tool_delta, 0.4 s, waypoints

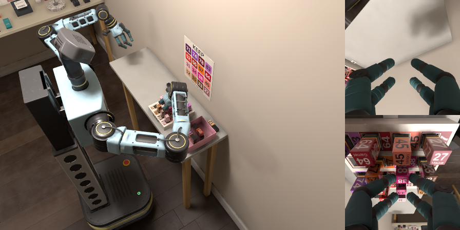R -68 1143 983, -25 89 38, -85 -1 -53, 19, tips 19 -17 131, 19 17 132, -19 15 131, -19 -15 131. L -296 1041 1364, 47 88 -3, 7 0 100, 26, tips 19 21 131, 19 -21 131, -19 -21 131, -19 21 131. Base. Camera 1228, -3 78 62, 100 4 0

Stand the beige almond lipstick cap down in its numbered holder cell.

R500500500500500500507t500496500i500504500m500505500r500495500 L500500500500500500501i500500500m500500500r500500500 B500500500
